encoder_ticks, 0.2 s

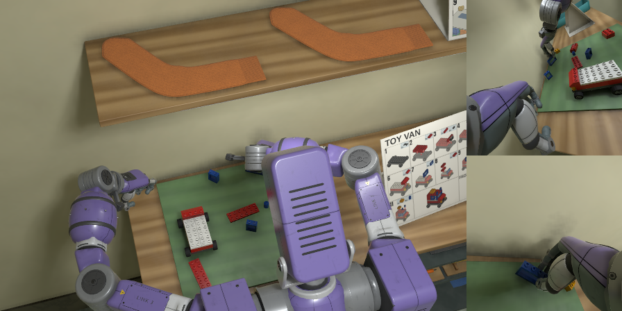R joints 121 16 -106 77 53 -81 105, 649 -73 830, 3 -2 -100, 82 -57 4, 15, tips 15 30 125, 23 59 126, 6 61 125, -10 40 66. L joints 107 59 -70 73 109 -69 -52, 587 314 892, 0 0 -100, -50 86 0, 25, tips 16 -19 107, 16 -75 108, 6 -43 74, -10 -40 66. Torso joints 346. Base. Camera -371 313 2361, 57 -16 -81, -28 -96 0
3430,2228,843,2926,2656,1123,3237,15,15,30,125,23,59,126,6,61,125,-10,40,66,3261,2720,1254,2882,3286,1257,1460,25,16,-19,107,16,-75,108,6,-43,74,-10,-40,66,346,0,0,2048

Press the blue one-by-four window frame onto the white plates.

3430,2228,843,2926,2656,1123,3237,9,15,31,125,23,57,126,6,56,125,-10,40,66,3261,2720,1254,2882,3286,1257,1460,26,16,-19,107,16,-75,108,6,-44,74,-10,-40,66,346,0,0,2048
